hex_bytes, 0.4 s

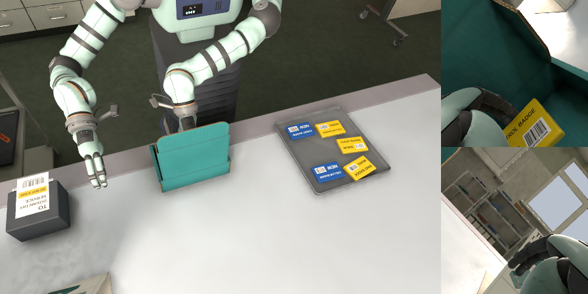R -251 592 342, 18 85 -50, 29 -53 -80, 43, tips 13 12 104, 18 67 105, 3 68 105. L -66 687 490, 0 100 0, -34 0 94, 51, tips 13 -8 104, 18 -71 106, 4 -72 105. Base. Camera 1541, 3 81 59, 100 -3 0

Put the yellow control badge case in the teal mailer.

8008008008008008007608008008008008008008008008007FF802A878188047FE8C5800800800800800800800800800800800800
